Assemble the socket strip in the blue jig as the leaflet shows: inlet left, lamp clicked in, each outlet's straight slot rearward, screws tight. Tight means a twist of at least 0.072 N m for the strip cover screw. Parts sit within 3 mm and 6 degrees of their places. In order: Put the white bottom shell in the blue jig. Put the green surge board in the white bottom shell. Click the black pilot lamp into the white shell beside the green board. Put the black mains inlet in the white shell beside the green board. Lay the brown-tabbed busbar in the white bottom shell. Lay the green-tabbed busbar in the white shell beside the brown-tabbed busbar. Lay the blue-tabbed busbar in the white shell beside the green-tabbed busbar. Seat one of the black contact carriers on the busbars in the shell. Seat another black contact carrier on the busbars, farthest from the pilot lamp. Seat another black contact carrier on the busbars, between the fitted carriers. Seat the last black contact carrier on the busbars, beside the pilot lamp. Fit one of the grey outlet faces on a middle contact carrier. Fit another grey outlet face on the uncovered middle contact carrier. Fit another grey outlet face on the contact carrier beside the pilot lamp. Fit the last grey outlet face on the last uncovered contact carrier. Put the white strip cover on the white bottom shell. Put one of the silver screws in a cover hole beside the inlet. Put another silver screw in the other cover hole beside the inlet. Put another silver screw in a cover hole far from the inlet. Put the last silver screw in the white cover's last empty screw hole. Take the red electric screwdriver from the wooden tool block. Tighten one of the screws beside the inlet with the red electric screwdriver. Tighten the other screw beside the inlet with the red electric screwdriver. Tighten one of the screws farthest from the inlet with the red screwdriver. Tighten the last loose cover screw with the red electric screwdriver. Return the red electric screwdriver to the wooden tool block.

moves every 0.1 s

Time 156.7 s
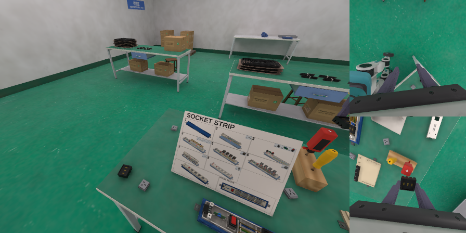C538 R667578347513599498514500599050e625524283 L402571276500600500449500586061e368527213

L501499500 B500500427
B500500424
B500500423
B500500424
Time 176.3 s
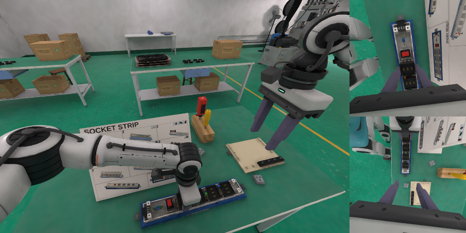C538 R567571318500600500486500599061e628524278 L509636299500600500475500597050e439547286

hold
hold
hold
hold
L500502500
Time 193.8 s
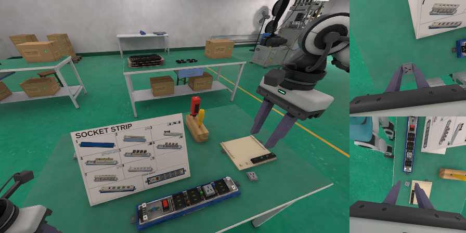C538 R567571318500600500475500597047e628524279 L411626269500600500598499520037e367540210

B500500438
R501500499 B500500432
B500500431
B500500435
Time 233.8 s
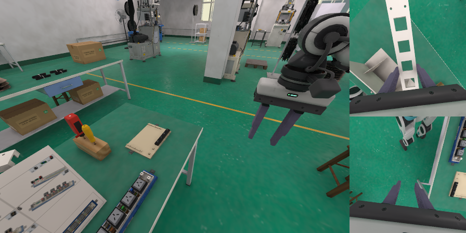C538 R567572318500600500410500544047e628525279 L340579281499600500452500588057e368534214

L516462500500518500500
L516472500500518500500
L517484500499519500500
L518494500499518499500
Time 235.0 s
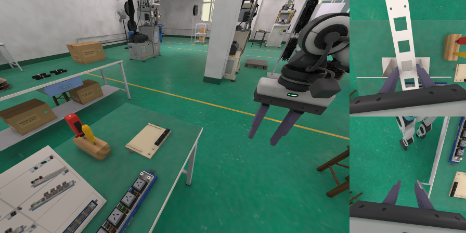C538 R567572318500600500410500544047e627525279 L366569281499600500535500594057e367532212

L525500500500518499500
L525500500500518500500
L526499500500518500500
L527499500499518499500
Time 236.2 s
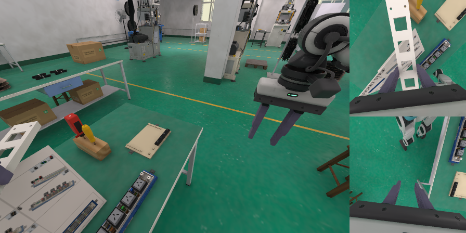C538 R567572318500600500410500544047e627525279 L403569281499600500594501535057e368530220

L532507500499518499500
L531516500499518499500
L530528500500517499500
L530537500500516499500
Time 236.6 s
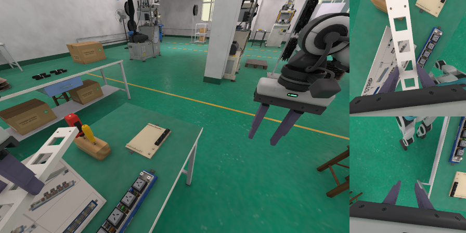C538 R567572318500600500410500544047e627525279 L417579282500600500600500509057e369532227

L530541500500516500500
L531543500500516500500e503511515
L531544500500515499500e505511518
L530544500500515499500
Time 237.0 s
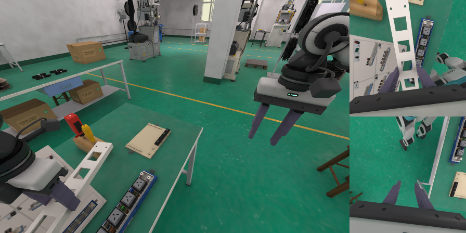C538 R567572318500600500410500544047e627525279 L430598282500600499599500485057e371537234

L530544500500515499500
L530544500501515499500
L529543500501515500500
L527542500500513500500
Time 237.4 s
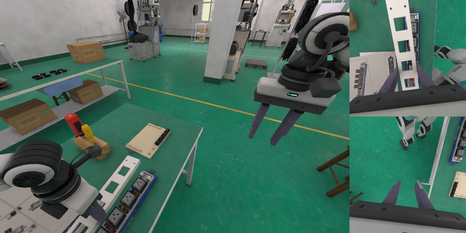C538 R567572318500600500410500544047e627525279 L443617282500600500593500463057e377546245

L521538501500510499500
L514533500501507499500
L507523500
L502514500500501500500
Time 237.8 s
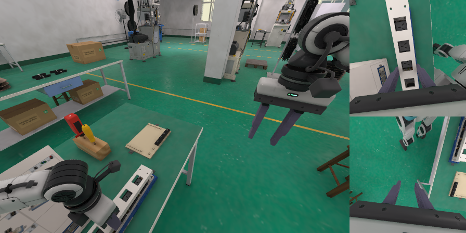C538 R567572318500600500410500544047e627525279 L448630282500600500589500455057e381554250

L500506500
hold
hold
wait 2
L501500500503500505500
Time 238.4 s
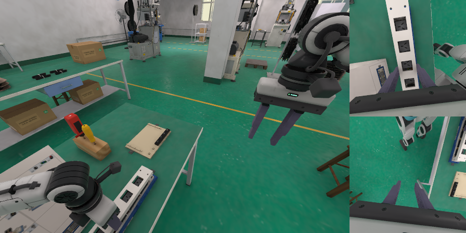C538 R567572318500600500410500544047e627525279 L448631282500600500589500455057e381555250

L503500500505500510500
L504500500506500511500
L503502500505500510500
L500504500503500506500
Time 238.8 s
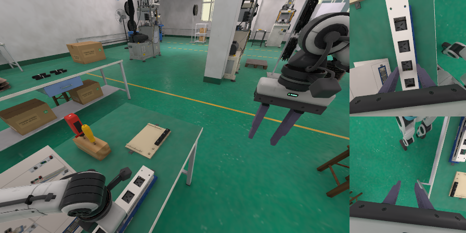C538 R567572318500600500410500544047e627525279 L450632282485599508588517456057e387557258

L498505500
L497503501499500499500
L497501502499500497500
L498501501497500494500
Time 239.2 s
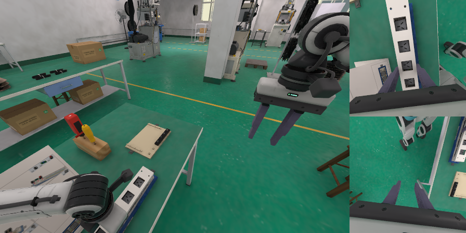C538 R567572318500600500410500544047e627525279 L449633282486599507588516456057e387557257

L498502501496500492500
L499502501496500491500
L499502501496500492500
L500502500498500495500
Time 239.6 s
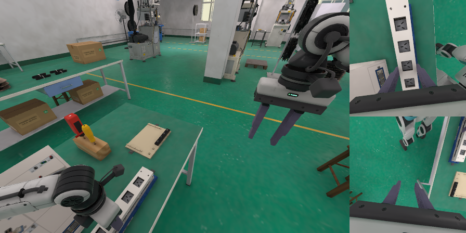C538 R567572318500600500410500544047e627525279 L449634283499600500589501455057e382556251

hold
L501500500500500500500
L501500500
hold
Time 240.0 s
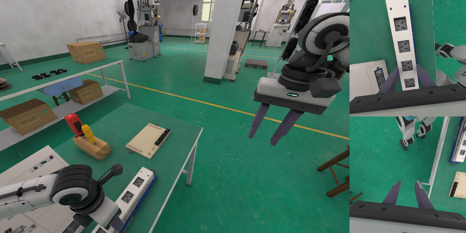C538 R567572318500600500410500544047e627525279 L449635282501600500589499455057e382557250

hold
L500500499
L500501499
L500503499
L500504500
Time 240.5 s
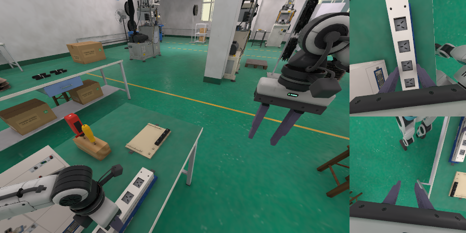C538 R567572318500600500410500544047e627525279 L449636282501600500589499455057e381557250

L500505500
L500504500
L500502500
hold
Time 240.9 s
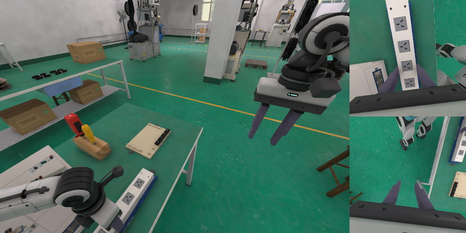C538 R567572318500600500410500544047e627525279 L449637282500600500589499455057e382558250

hold
L500501500500500500510
hold
hold
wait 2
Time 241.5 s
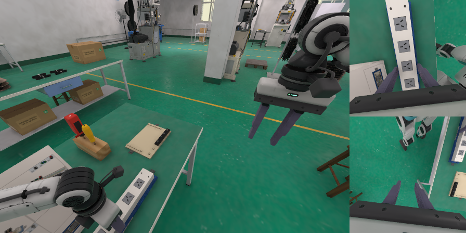C538 R567572318500600500410500544047e627525279 L449638282500600500589499455067e382558250

hold
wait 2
R500500500500500500479 L500495500e499494501
L499489499500499500500
L497479499500497500500
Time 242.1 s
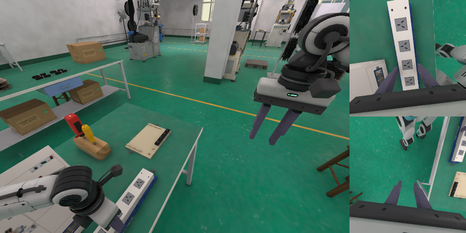C538 R567572318500600500410500544030e627525279 L448634282501600500590499456067e381556250

L493470499500494500500
L484464498500488500500
L476461497500482500500
L470459496499478500500
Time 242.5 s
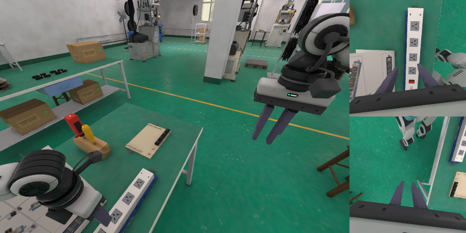C538 R567572318500600500410500544026e627525279 L440618281501600501597499476067e376549244

L467459496499475500500
L467460496499474501500
L467460496499474501500
L466460496500474500500
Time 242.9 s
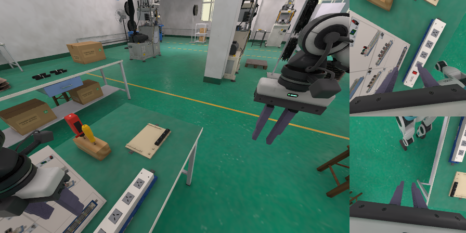C538 R567572318500600500410500544026e627525279 L426600279501600500599499515067e370540230

L466460496500474500500
L466460496499475501500
L467460496499475501500
L468461496499475501500
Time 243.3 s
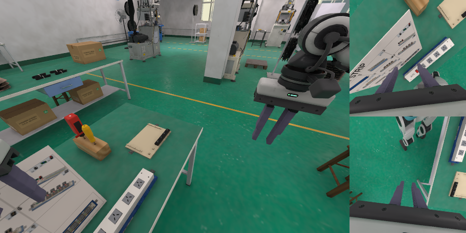C538 R567572318500600500410500544026e627525279 L411582277500600501585499552067e368535219

L470465496499477500500e499489487
L477474497500483500500
L486483498500489501500
L493491499
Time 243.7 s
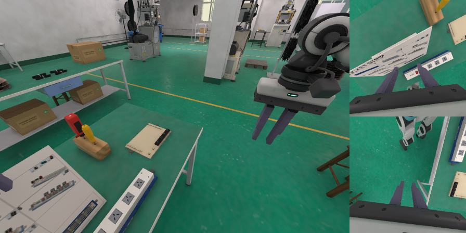C538 R567572318500600500410500544026e628525279 L402572276500600500571499570067e368532215

hold
hold
hold
B500500503
B500500511
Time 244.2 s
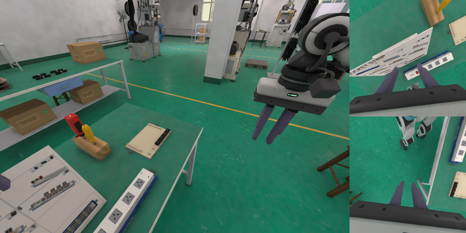C538 R567572318500600500410500544026e627525279 L402571276500600500571500570067e368532215

B500500524
R499497500 L499498499500499500500 B500500536
B500500547
B500500556
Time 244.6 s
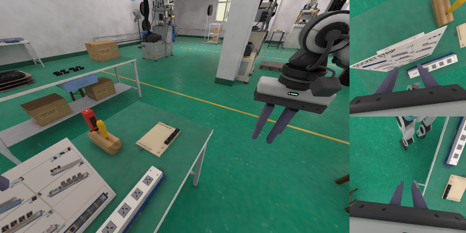C538 R567571318500600500410500544026e627525279 L402571275500600500571500571067e368532215

R499500501 B500500564
B500500570
B500500574
L500500499 B500500576
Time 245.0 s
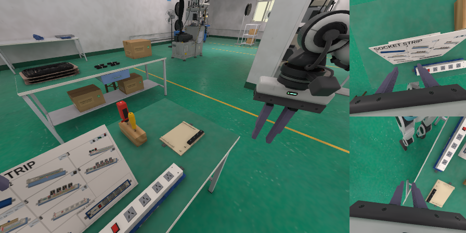C538 R566571319500600500410500544026e627525279 L402571275500600500571500571067e368532215

B500500575
B500500572
B500500568
B500500562
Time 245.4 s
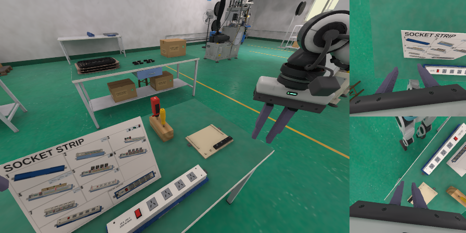C538 R566571319500600500410500544026e627525279 L402571275500600500571500571067e368532214

B500500553
L500500501 B500500543
R501500499 B500500532
B500500520
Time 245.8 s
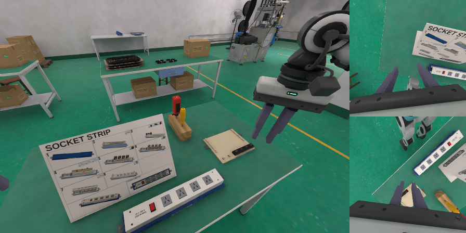C538 R567571318500600500410500544026e627525279 L402571275500600500571500571067e368532215

R501500500 L501500500 B500500508
R501503500 L501502501
hold
hold
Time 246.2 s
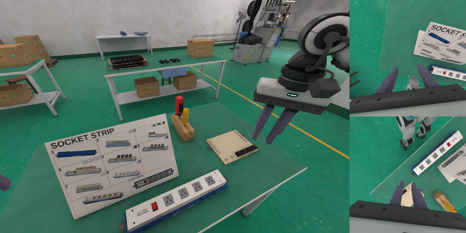C538 R567572318500600500410500544026e627525279 L402571276500600500571500571067e368532215

hold
R502504504500502500500
R505511509500505500500
R509523516500508500500
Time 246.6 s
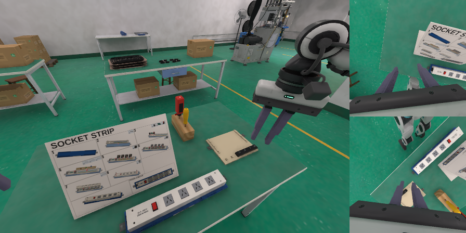C538 R568575321500600500413500549026e628526279 L402571276500600500571500571067e368532215

R512533522500511500500
R513538526500513500500
R514539527500514500500
R514540527501514500500
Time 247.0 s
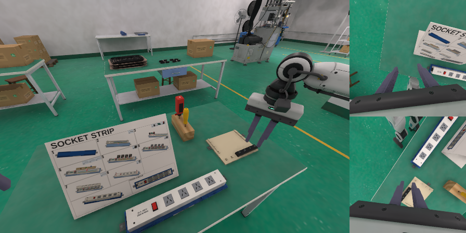C538 R574592332500600499424500565026e628530280 L402571276500600500571500571067e368532215

R514541527501514500500
R514540528501514500500
R514540528501515500500e492502512
R513540528501515499500e491503514
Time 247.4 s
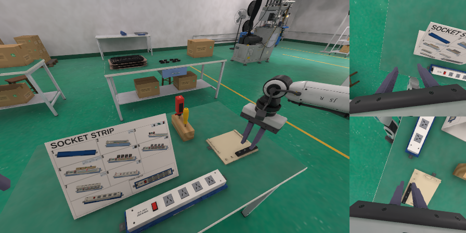C538 R580610344500600499440501580026e625532284 L402571276500600500571500571067e368532215

R513539528501514499500e490507514
R513540526501513500500e488509517
R512539524501512500500
R508536518501509500500
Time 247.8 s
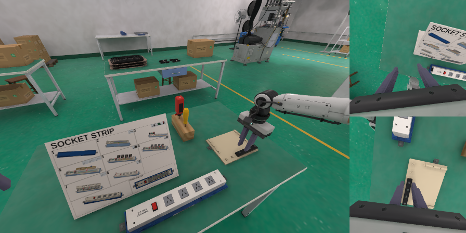C538 R585627355500600499457501590026e619536292 L402571276500600500571500571067e368532215

R505532512502506500500
R502523506
R501515502
R499507500
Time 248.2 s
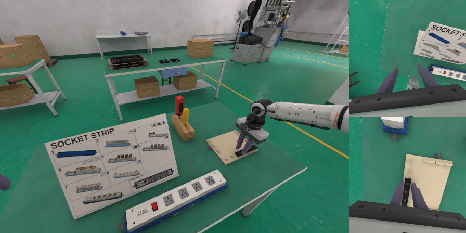C538 R586636357500600500460500592026e616540295 L402571276500600500571500571067e368532215

R499502500500500500500
hold
hold
R500502500
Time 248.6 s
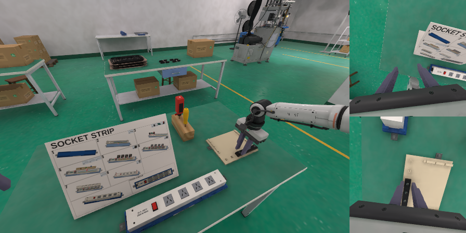C538 R586637357500600500460500592026e616540295 L402571276500600500571500571067e368532215

R501505500
R501507500
R500507500
R500505500
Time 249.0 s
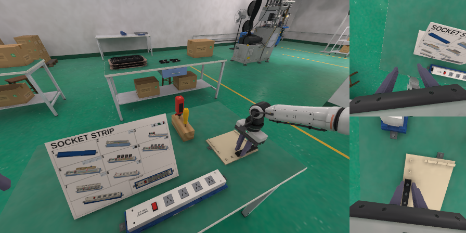C538 R586639357500600500460500592026e616541295 L402571276500600500571500571067e368532215

R500502500
hold
R500500500500500501473
hold
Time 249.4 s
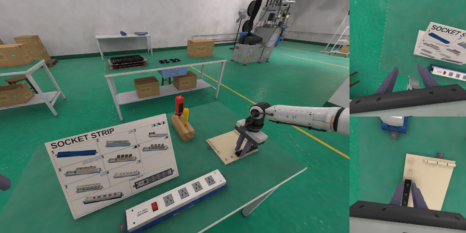C538 R586640357499600500460500592022e616541295 L402571276500600500571500571067e368532215

hold
hold
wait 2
R500497500
R500492500
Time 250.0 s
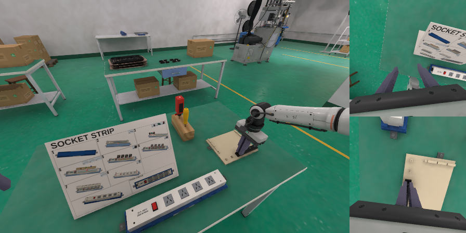C538 R586639357499600500460500592008e616541295 L402571276500600500571500571067e368532215

R500484500
R498477499
R492474495
R485475490
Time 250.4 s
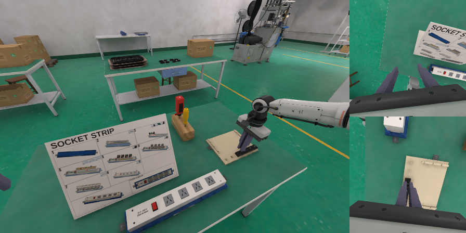C538 R585630356499600500460500592008e618538293 L402571276500600500571500571067e368532215

R473482483e502490498
R463491477
R457498473
R455500472
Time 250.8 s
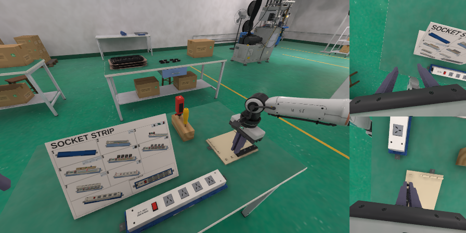C538 R570625347500600500460500592008e618535293 L402571276500600500571500571067e368532215

R455500472500500500500
R455500472
R455500472e483496516
R455501472
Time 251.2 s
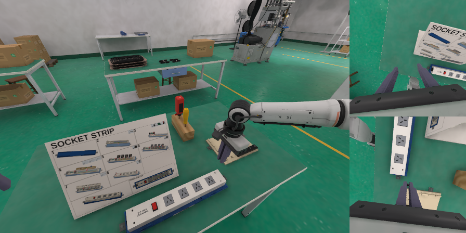C538 R551625334500600501460500592008e612535298 L402571276500600500571500571067e368532215

R455500472
R455500471499500500500
R455500471
R455500472
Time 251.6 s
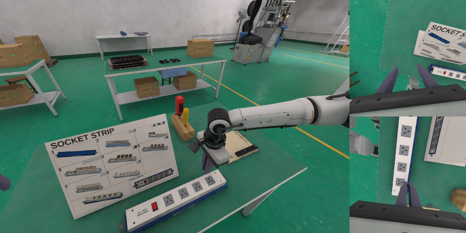C538 R531625321501600500460500592008e600535307 L402571276500600500571500571067e368532215

R455500472e463499519
R455500472e460500517
R455500472e457501515 Le500500500
R455499472
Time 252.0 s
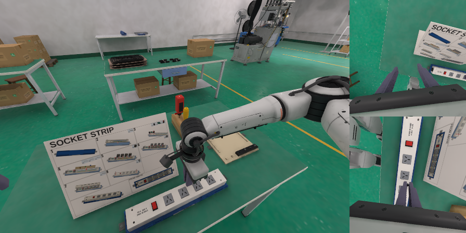C538 R511624309501600500460500592008e582534314 L402571276500600500571500571067e368531215

R455500472
R456501472
R455500472
R455500472
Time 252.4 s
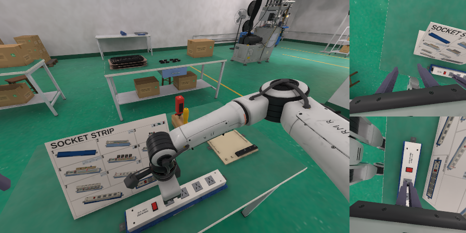C538 R492625296501600500460501592008e560537317 L402571276500600500571500571067e368532215

R455500472
R456500473
R462503476e457503490
R470506481
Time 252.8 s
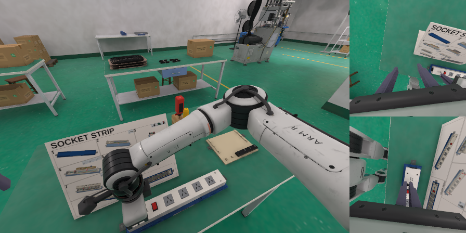C538 R473626284501600500460501592008e539540314 L402571276500600500571500571067e368532215

R481507488
R491507494
R497504498
R499501500
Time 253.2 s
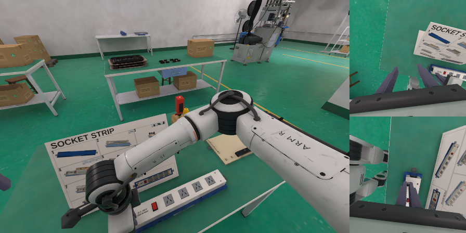C538 R468628281501600500460500592008e533541312 L402571276500600500571500571067e368532215

hold
hold
R500502500
R500504500
R500506500
